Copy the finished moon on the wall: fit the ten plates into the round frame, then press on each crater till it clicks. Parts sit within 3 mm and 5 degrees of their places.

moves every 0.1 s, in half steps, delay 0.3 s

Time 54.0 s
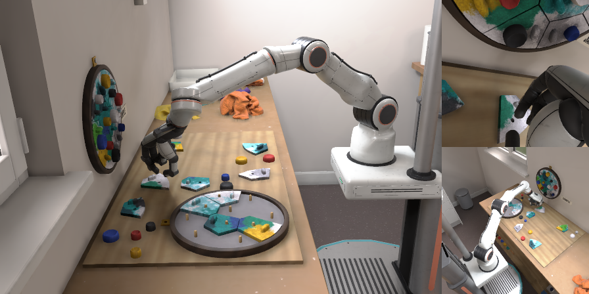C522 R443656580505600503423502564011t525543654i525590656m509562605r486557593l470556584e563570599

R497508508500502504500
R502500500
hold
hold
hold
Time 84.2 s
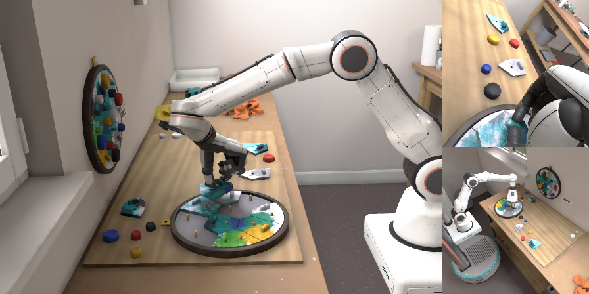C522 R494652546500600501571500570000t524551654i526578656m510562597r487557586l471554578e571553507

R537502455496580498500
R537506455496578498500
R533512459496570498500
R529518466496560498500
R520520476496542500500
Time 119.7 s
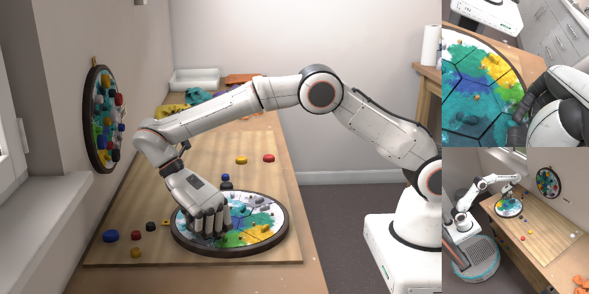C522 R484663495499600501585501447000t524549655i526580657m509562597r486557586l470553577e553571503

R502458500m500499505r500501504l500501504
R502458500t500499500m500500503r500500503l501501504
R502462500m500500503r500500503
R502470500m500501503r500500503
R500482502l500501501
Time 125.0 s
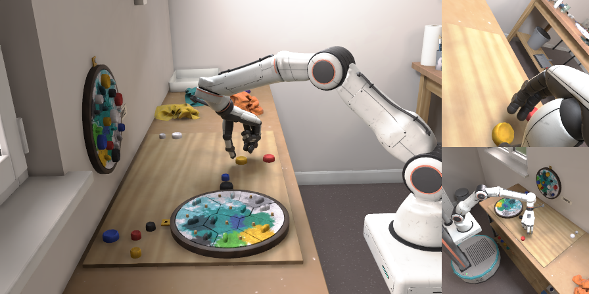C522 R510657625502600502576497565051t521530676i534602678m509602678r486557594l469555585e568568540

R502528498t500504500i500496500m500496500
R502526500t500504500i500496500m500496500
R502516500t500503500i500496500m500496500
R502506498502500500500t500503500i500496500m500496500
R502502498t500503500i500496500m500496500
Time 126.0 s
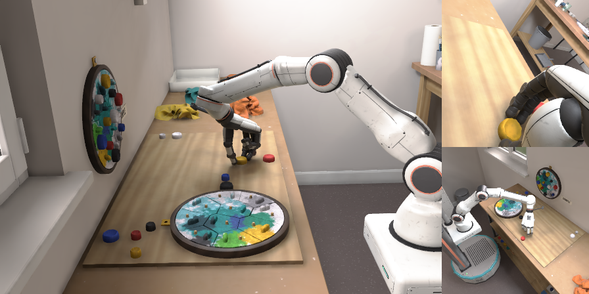C522 R510663625502600503576497565036t521536676i534593678m509593678r486557594l469555585e567569540

Rt502518496i499493498m500492497r500500496
Rt502518496m500492498r500500496l501501496
Ri499493498r500500496l501501497
R504498500r500501496l501501497
R504490500r500501496l500501497
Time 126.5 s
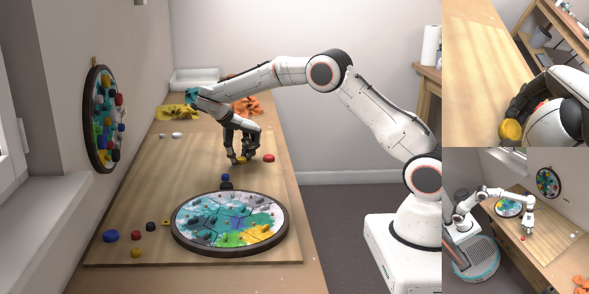C522 R510663625502600503576497565033t521537676i533591678m509592677r486557590l470556581e567569540

R502472498
R497454490500498500500t501517496r499501496l500501497
R487438461500496500500
R474436430500492500500r499501497l500501497
R462454403500490500500r500502498
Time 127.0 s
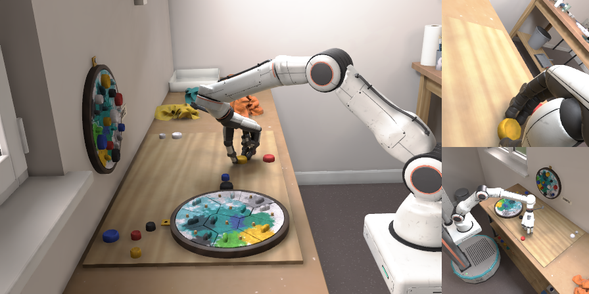C522 R510661625502600503576497565032t522538676i533591678m509592678r486558584l470558576e567569540

R457482389500488498500
R455498381500486498500
R455498381500486500500r499502499
R457498385498486500500
R455498383498486500500
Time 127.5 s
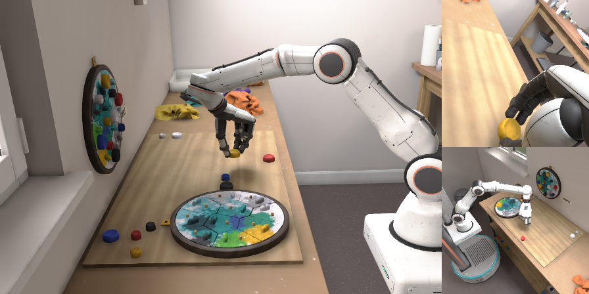C522 R502649605502600503570496571032t522538676i533591678m509592678r486560580l469559572e569561529

R455500383498486500500
R457500385498488500500
R457500385496488500500
R455498385498486500500
R455498385498486500500
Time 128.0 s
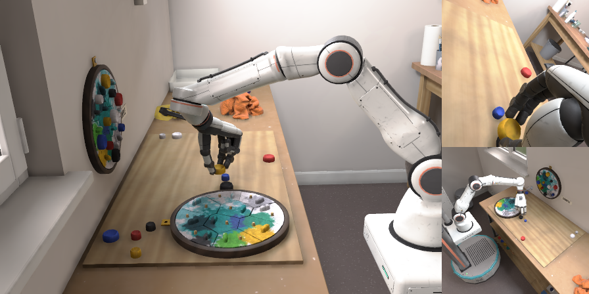C522 R489649574502600504560496580032t522538676i533591678m509592678r485561579l469559572e567557515

R455500387498486502500
R455502387498486502500
R457504393498488500500
R467512414496490500500
R480516445496492500500
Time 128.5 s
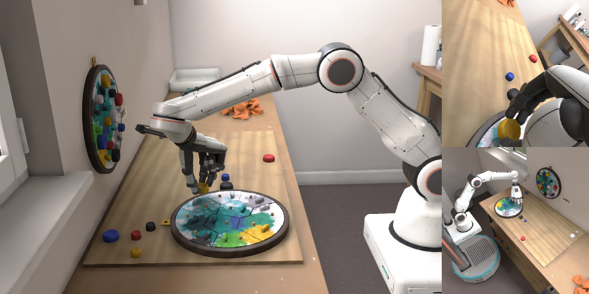C522 R477649542501600504550496586032t522538676i533591678m509592678r485561579l469559572e563560503

R490512475
R497508492
R502502502498500502500
hold
hold
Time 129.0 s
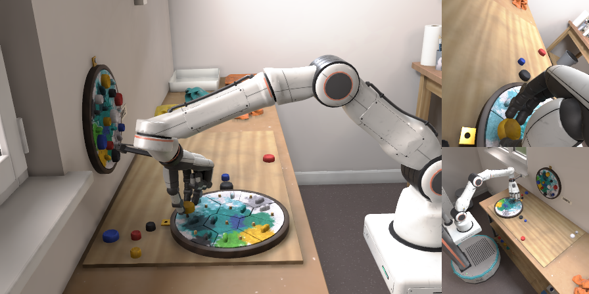C522 R469653522502600504543496590032t522538676i533591678m509592678r485561579l469559572e558565495

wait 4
R502498502
hold
hold
hold
R500500502t501526493i499489497m499488495r500500501
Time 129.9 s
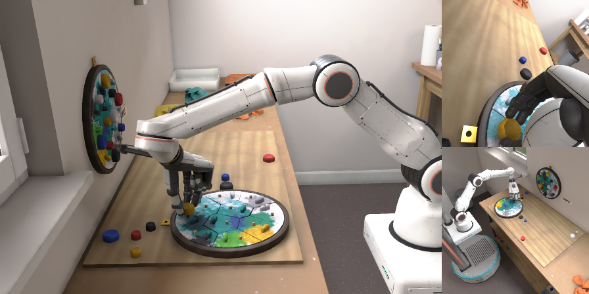C522 R469653522501600503543497590032t522538676i533591678m509592678r485561579l469559572e558565495

R498504502t502533490i498485496m499484494
R500506502t502533489m499484493
R502506500t503533489i497483495m500482493r500500499
R502510500i497482495
R502514500
R502520502
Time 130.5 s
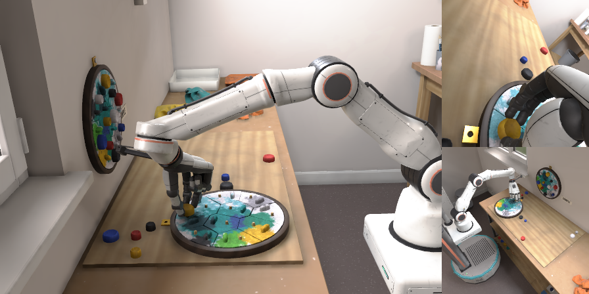C522 R468654523501600503543497590030t521540676i534591678m508592678r486561580l469559572e558565495

R502524500
R500522500
R502528500
hold
R502524500
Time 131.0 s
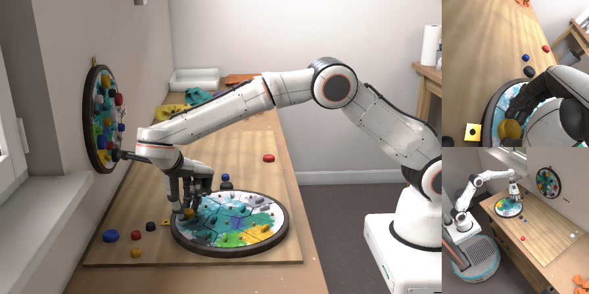C522 R468657523501600503543497590030t520540676i534590678m509591678r486561579l469559572e557566495

R502514500
R502502500
R502502500
R502502500
hold
hold
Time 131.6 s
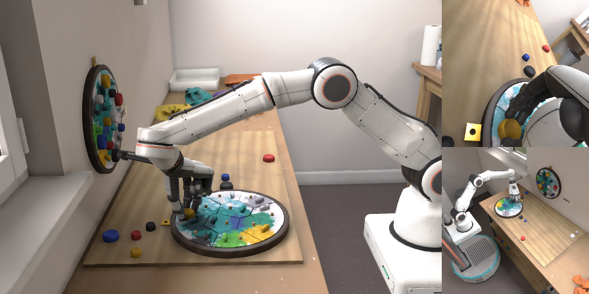C522 R468657523501600503543497590030t520540676i534590678m509592678r486561579l469559572e557566495

R502500500t502517496i499491498m499491497
Rt500500501i500499500m500499500
R502498500t500499500i500501500m500501500
Rt500499500i500502500m500502500
R500494500t500499499i500502499
R500488500t500498499i499502499m500502499
R498476500500498500500t500493500i499509500m500508500r500500504l501498504
R490466497500494500500t501493500i500509500m500509500r500498505l500498505
R461466487502480504500m500506500r500497510l501498508
R430472477502464506500t501499500
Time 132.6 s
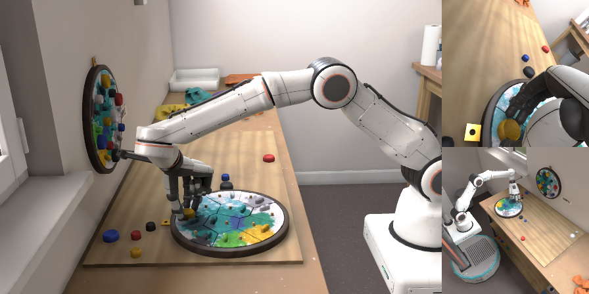C522 R468656522501600503543497590036t520536676i534594678m509595678r486561579l469559572e557566495

R409486471502454506500r500501505l500500504
R399496468500450506500r500500503l500500502
R393500466501446508500r500500503l501499503
R393500468499446510500r500499502l501500502
R397510468497448510500l501499502
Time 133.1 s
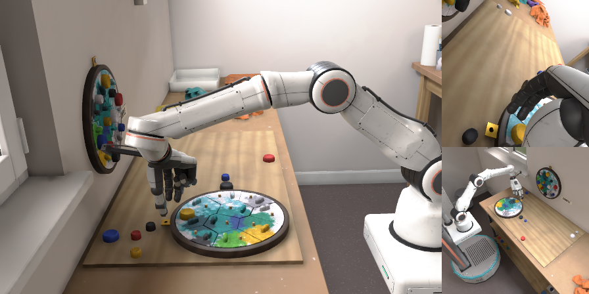C522 R454649518498600504521496598052t521530676i534603678m509603678r486558590l469557581e555569493

R403520471497450510500r500499501
R426528480499462510500
R451528488499476510500
R475518494499488508500
R490508497498494504500
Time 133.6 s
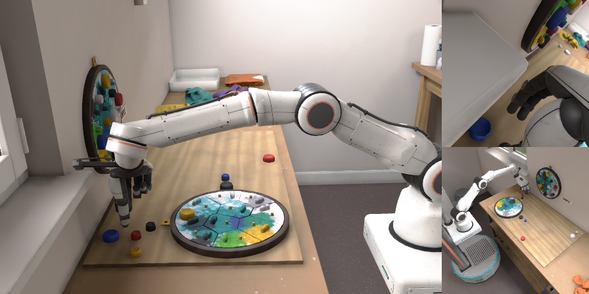C522 R426652509493600501473497596051t521530676i534603678m509603678r486557594l470555585e547580491

hold
hold
hold
R500498502500494502500
R500498502500486502500
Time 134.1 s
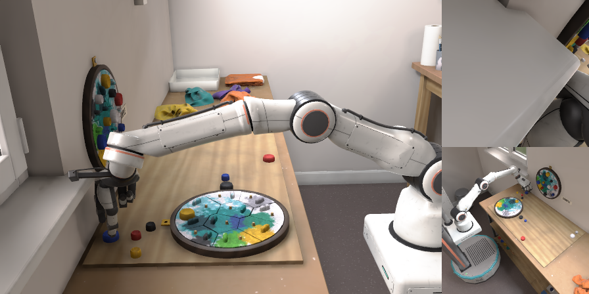C522 R419656507489599499461496592051t521530676i534603678m509603678r486557594l470555585e545583491

R504498502498478502500
R504498502498474500500
R502496504500472500500
R500496502500474502500
R502496502498480502500
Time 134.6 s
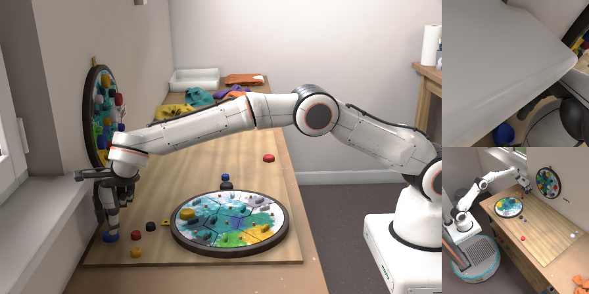C522 R419657507489599498453496588051t521530676i534603678m509603678r486557594l470555585e548579492

R502498502498488500500
R502498502500494500500
hold
hold
hold
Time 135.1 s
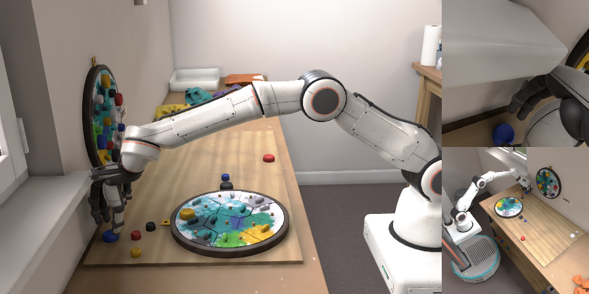C522 R419656507489599496436496576051t521530676i534603678m509603678r486557594l470555585e552573495

R502510500t500504500i500495500m500496500
R500522500498500500500
R500528500t500504500i500495500m500496500
R502524502t500503500i500495500m500496500
R504516500t500503500i500495500m500496500
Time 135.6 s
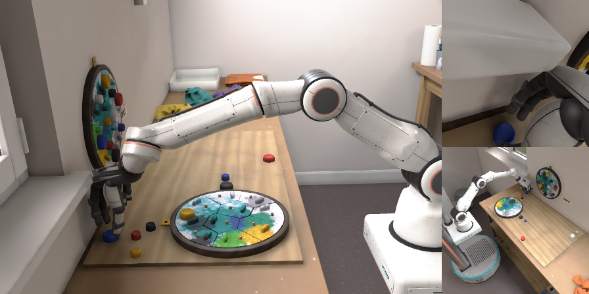C522 R419658507489599496435496576047t521532676i534600678m509601678r486557594l470555585e552573495

R502506500t500503500i500495500m500496500
Rt500503500i500495500m500496500
Rt500499500i499500500m500496500
R502500502t500502500i499499500m500499500
Rt501510498i499496499m500498499r500501497l500501497
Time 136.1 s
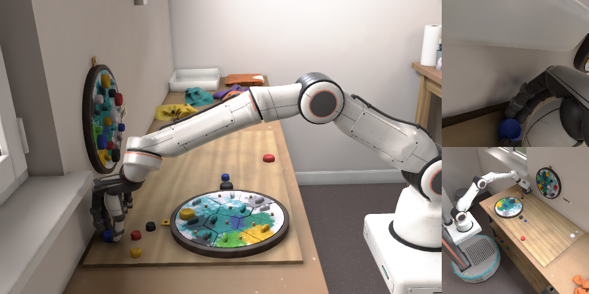C522 R418663507489599495435497576036t521537676i534592678m509595678r486557594l470555585e551574495

Rt501514497i500494498m500496498r500500496l501500496
Rr500500496l501501496
Rt501513497i499494498m500495498r500500496l501501496
Rr500500496l501501496
Rt501515497i499492499m500493498r500501496l501501497
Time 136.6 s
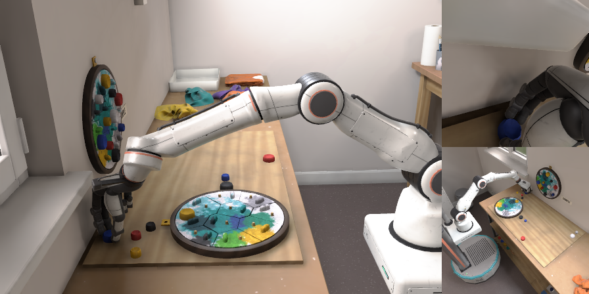C522 R419663507489599495435497576033t522538676i534591678m509593677r486557591l470555582e551574495

R502494500t501517496i499492498r500501496l500501497
R504488500i499491498m500492498r499501496l500501497
R512472499500502502500r499501496l500501497
R526456498500504502500
R552440492500508500500r500502498l500501498
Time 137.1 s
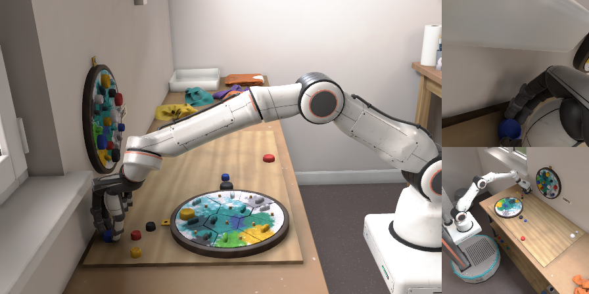C522 R419662507489599495435497576031t521539676i534590678m509593678r486558584l470558576e551574495

R581438488500514498500
R605458484500518498500
R617484481500520498500t502516496r499502498
R623500478500522498500
R625500478500522496500
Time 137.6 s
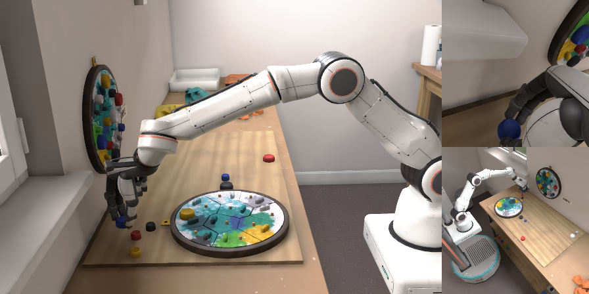C522 R432650505487599496441496581031t521539676i534590678m509592678r486560580l469559573e560562494

R629500480500522496500
R629498480500522496500
R629498480500522496500
R627500480500522494500
R627502480500522494500
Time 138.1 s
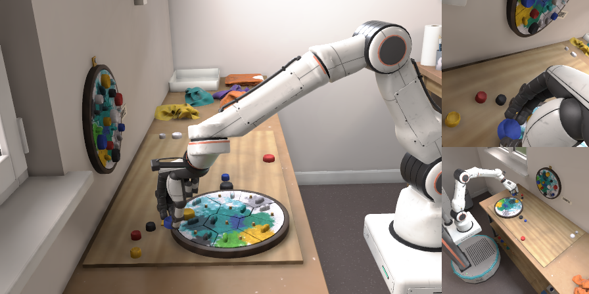C522 R465650499486599498459496591031t521539676i534590678m509592678r485561579l469559572e582547492

R621504480500522496500
R599510484500518496500
R569514489500512496500
R536514495
R514510499
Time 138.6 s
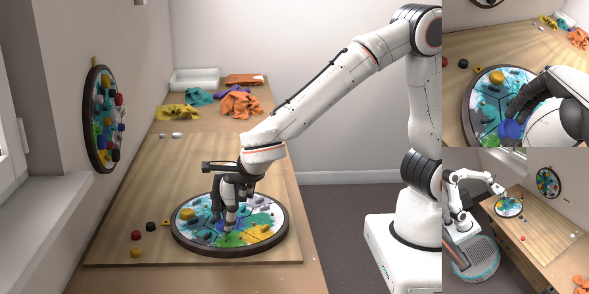C522 R498650494486599500478496597031t521539676i534590678m509592678r485561579l469559572e602539493

R504504500500502496500
hold
hold
Rt503516496
Rt504520495i498490497m499491496r500500501
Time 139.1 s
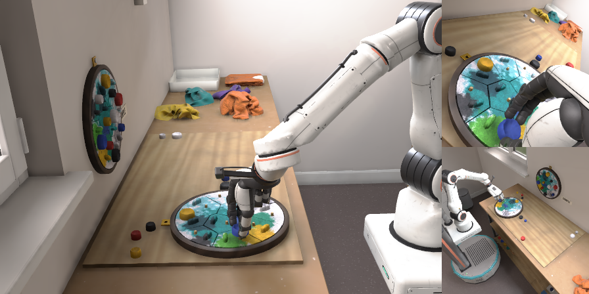C522 R505653492488599501482497598031t521539676i534590678m509592678r485561579l469559572e606538493

R500502502t504531490i497484495m499486494
R500504500t504533489i497483494m499485494
R500506500t503533489i497482494m500485494r500500499
R500506500i497481494
R502510502t503533489m500485494
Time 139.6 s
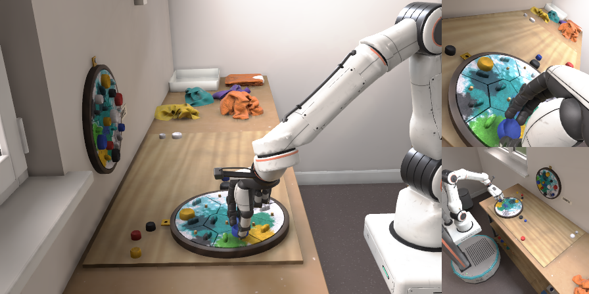C522 R505653492488599501482497598029t523540676i534590678m508592677r486561580l469559572e605538493

R502514502
R502518502
R502528502t504531490i497484494m499487495
R502534500t502528491i498486495m499489496
R502538500t502524493i498488496m500490498r500500501l500500501
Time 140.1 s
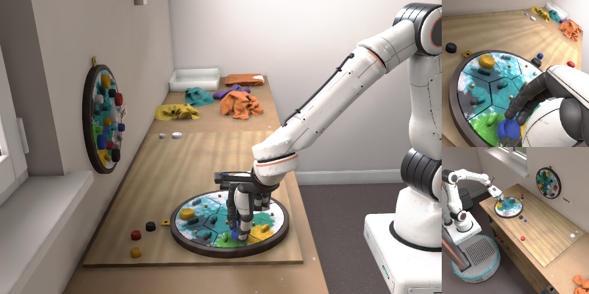C522 R505655492488599501482497598029t522540676i534589678m509591676r486561580l469559572e604538492

R504540502t501520495i499490498m500493500r500500502l501499502
R504536502t501515497i499493498m500495501r500499503l501499503
R504526502t500510498i499495499m500497502r500499503l501499503
R504514502t500507499i499497499m500499502r500498504l501499504
R504512502
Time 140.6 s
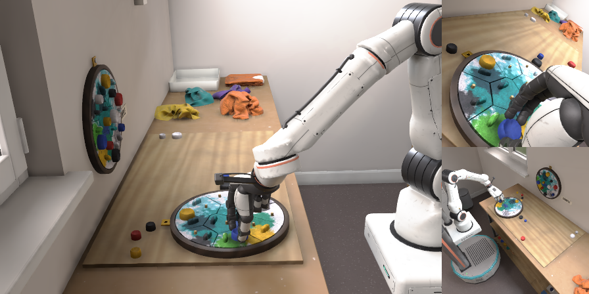C522 R504656492487599501482496598030t522539676i534589678m508591675r486560581l469558574e603538492

Rr500499503l501499503
Rt500508498
Rt500509498i499495499m500497500
Rt500510498
R504504502t501511498i499494499m500496500
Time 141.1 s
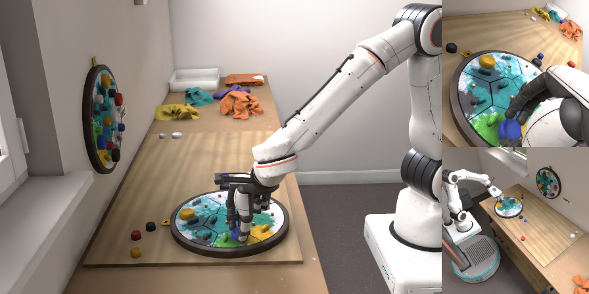C522 R504656492488599501482496598031t522538676i534590678m508591676r486558587l470557579e604539492

R504496502t501512498r500500499l500501499
R502492500t501513497i499493498m500495499r500501498l500501498
R502488500t501513497m500494498r500501497
Rt501514497i499492498m500493498l501501498
R500494502t501515497r499501497l501501498
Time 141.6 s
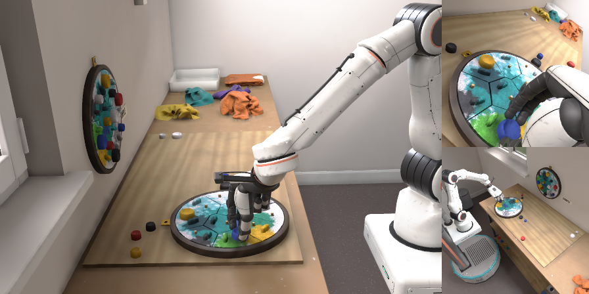C522 R505655492488599501482497598031t522539676i534590678m508592677r486558587l469557579e604538492

R500498502t501516496m500493497l500501498
Rt501517496i498491497m500492497r500501497l500501498
Rt501518495r500501497l500500498
hold
Rr500501498l500500498
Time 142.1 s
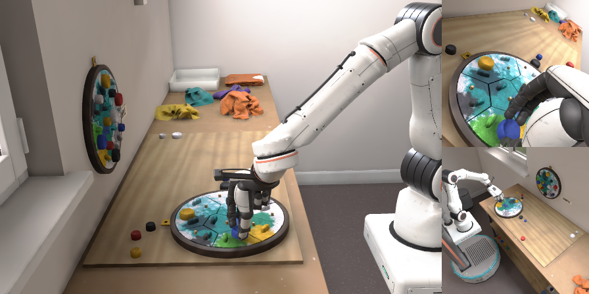C522 R505654492488599501482497598030t522539677i534589678m509591677r485560583l469559575e605538493

R500500500
hold
Ri498492498
hold
hold
R502502504t502526493i498487496m500488495
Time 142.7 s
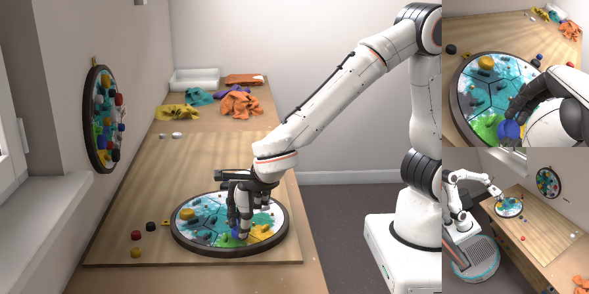C522 R505654492488599501482497598030t521539676i534589678m509591677r486561580l468559572e605538493

R502506506t502526492m500487494r499500501l501500501
R502510506t503528491i498485495m499485494
R502514504t503529491
R502520502t503530491i497485495m499484494
R502524500
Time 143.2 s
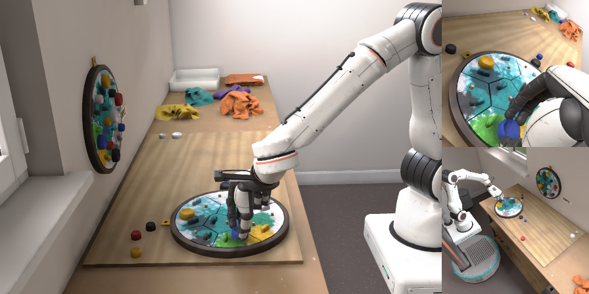C522 R505655493488599501482497598029t522540676i534589678m509591677r486561580l469559572e605538493

R504526502t503532490i497484495m500484494
R504530502
Rm500487497r500500499
Rt502527492i498487496m500489498
R504516502t501522494i498489497m500491499r500500501l501500501
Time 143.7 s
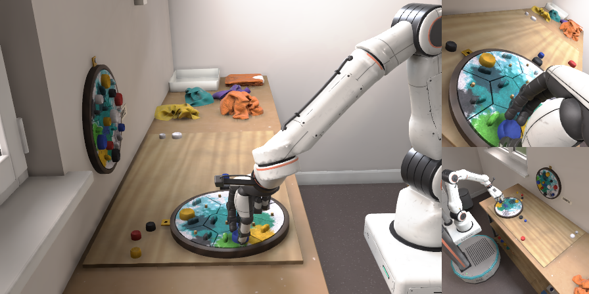C522 R505657493488599501482496598029t522539677i534588678m508590676r485561581l469559573e603539492

R504506502t501517496i499492498m500493500r500499502l501499502
R502504502
Rr500499502l501499502
Rt501519495i498491497m500493498r500499502
hold
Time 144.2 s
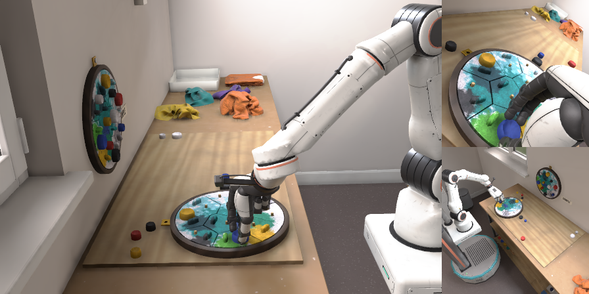C522 R505657493488599501482496598029t522539677i534589678m508590677r485560582l469558575e603539492

Rt501516496i499493498m500494498
R504504500t500505499i500498500m500498500r500500499
R504502500t500499500i500501500m500500501l500500499
Rt500499500i500501500m500501500
R502500502t500498500i500501500m500502500
R502496502t500498500i500502500m500502500
R502488500t500495499i500507499m500506500r500500502l501500502
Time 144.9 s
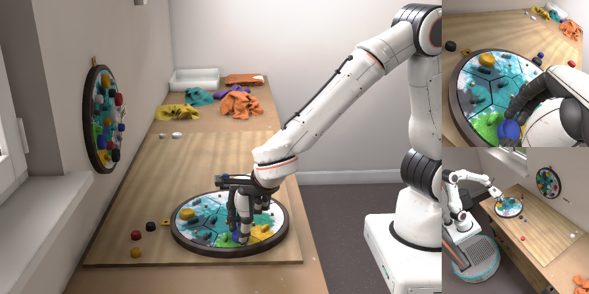C522 R505657493488599501482496598032t522537677i535590679m508591677r486559583l469557576e603539492

R496476500t499492499i499512499m500510500r500498504l501499505
R486466499500496500500t499495500m500508501r500497505l501499505
R454466498500490498500r500497505l501499506
R417474494500486496500t500501500i500501500r500500503l501499503
R391486493502482496500t500501500r500500503l500500503
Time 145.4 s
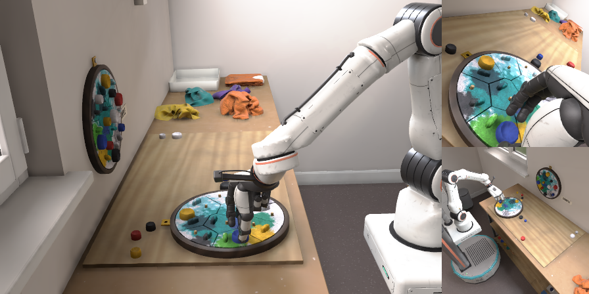C522 R504654493488599501481497598049t522530676i534600678m509600677r486558587l469556579e604538493

R383496491502478496500l500500502
R383500489502478496500r500501502
R381500489502478498500r500501502
R381500489502478500500
R383500491502478500500
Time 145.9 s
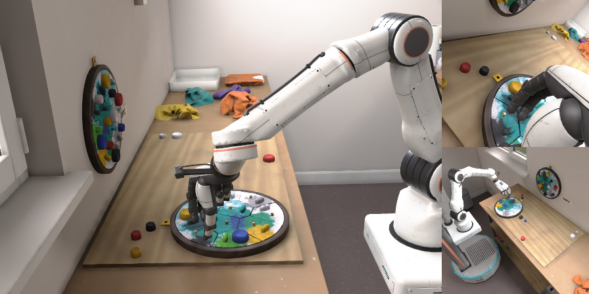C522 R479649490493600501466497594051t522530676i534603678m509602678r486556592l469555584e591543490

R387508491502480500500
R397516492502480500500
R425528494500486502500
R456532495500492502500
R480524500500496504500
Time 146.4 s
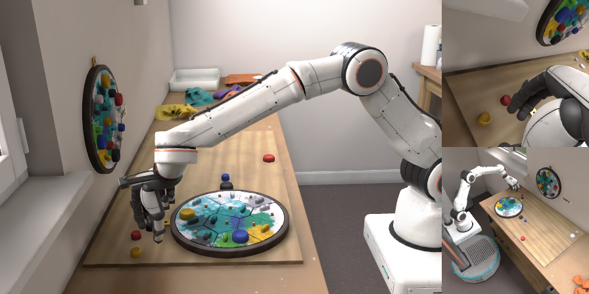C522 R448651488498600502448497585051t522530676i534603678m509602678r486557594l469555585e569556486

R494512500
hold
hold
hold
hold
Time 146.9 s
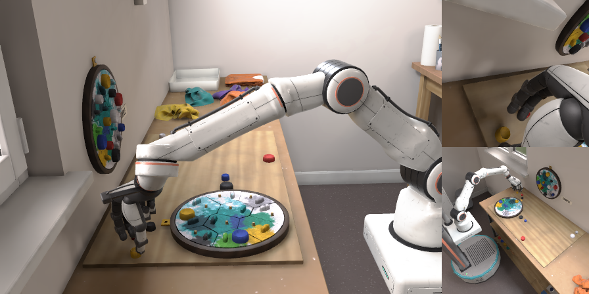C522 R439657487498600503443497582051t522530676i534603678m509602678r486557594l469555585e560565484

R500510500t500505500i500496500m500495500
R500522498
R502530500t500504500i500496500m500495500
R502526502t500504500i500496500m500495500
R502518502i500496500m500495500
Rt500504500i500496500m500495500
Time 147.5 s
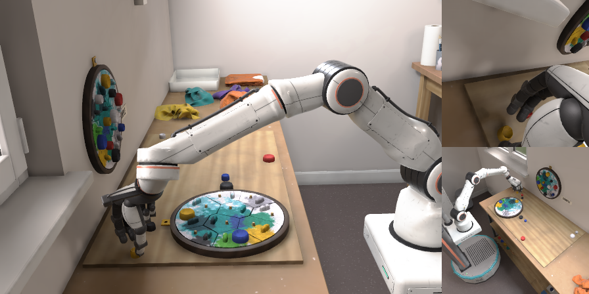C522 R438659486497600502443496582044t522534676i534600678m508598678r486557594l469555585e559566484

R502500500t500504500i500496500m500495500
Rt500504500i500496500m501495500
Rt500505500i500496500m501495500
Rt500505500i500496500m500495500
R502500504500500500500t500506500i500496501m500494500
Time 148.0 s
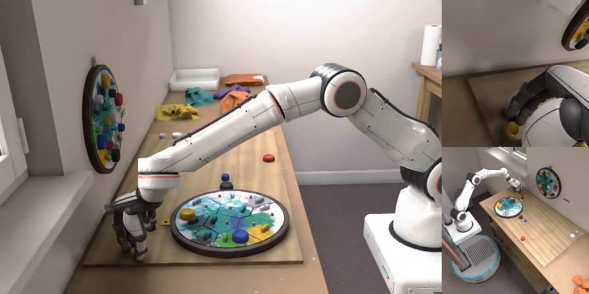C522 R438663486497600502443496582033t522538677i534594678m508591678r486557594l469555585e558567484

Rt500507499i500496500m500494499
Rt500504500i500494500m500498500
Rt500502499i500494499m500500499
Ri500495500
Ri500495500
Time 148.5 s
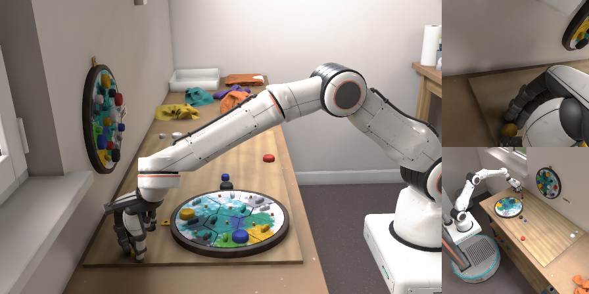C522 R439663486497600502443497582022t521541677i534587678m509583678r486557594l469555585e558567484

Ri500495500
R502496502t500509498i499498499m499497499r500500499l501500499
R502488502t501516497i498497498m499494498r500500496l501500496
R504466504t502518495i498495497m499493497
R515448507500504500500t501512497m500494498r500500496l501501496
